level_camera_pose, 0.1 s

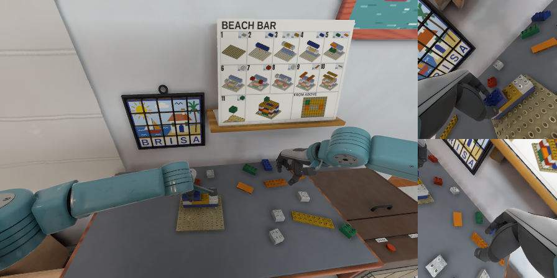R 262 396 365, 0 100 0, -28 0 96, 25, tips 15 19 124, 15 75 125, 6 43 74. L -63 467 346, 0 100 0, 4 0 -100, 15, tips 15 -25 124, 15 -66 125, 7 -45 63. Base. Head -16 34. Camera 548, 0 56 83, 100 0 0
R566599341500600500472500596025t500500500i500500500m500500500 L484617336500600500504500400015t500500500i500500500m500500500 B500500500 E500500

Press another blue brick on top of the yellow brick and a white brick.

R566599341500600500472500596026 L484618336500600500504500400000t503476493i504522493
